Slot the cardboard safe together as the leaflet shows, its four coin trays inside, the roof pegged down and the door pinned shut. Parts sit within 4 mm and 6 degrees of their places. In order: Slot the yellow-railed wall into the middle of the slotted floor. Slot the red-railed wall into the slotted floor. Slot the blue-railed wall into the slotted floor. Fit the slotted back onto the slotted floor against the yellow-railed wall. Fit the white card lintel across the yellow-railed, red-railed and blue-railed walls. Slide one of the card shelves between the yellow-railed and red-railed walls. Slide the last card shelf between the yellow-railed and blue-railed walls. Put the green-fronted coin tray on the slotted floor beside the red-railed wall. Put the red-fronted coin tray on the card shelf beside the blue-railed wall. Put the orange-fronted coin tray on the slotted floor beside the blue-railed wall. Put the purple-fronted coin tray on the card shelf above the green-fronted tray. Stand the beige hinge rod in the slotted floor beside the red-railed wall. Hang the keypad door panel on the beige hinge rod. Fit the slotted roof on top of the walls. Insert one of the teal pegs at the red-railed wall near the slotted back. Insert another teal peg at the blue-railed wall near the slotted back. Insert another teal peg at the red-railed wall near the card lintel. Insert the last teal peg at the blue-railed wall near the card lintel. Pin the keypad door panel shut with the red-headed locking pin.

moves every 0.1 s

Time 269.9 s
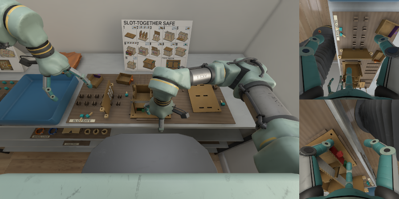C555 R511617310500600505417503445085t500450647i543525647m456526647e578566324 L419589335500600500451500587134t500575647i565463646m435463646e368541288 E500554

R501501477498448499500
R502501480497446499500
R501501481497448499500
R501500484498455499500
R501500487498465499500
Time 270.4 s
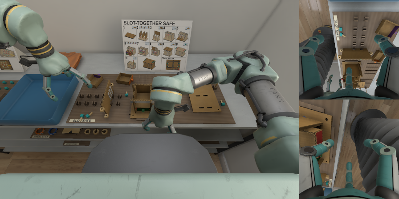C555 R511617301500600501477501403085t500450647i543525647m456526647e576560325 L419589335500600500451500587134t500575647i565463646m435463646e368541288 E500554

R501500492499477499500
hold
R501499500t500492500i508505500m493504500
R501498504t500483500i515509500m486508500
R501498507t500477500i520512500m480511500
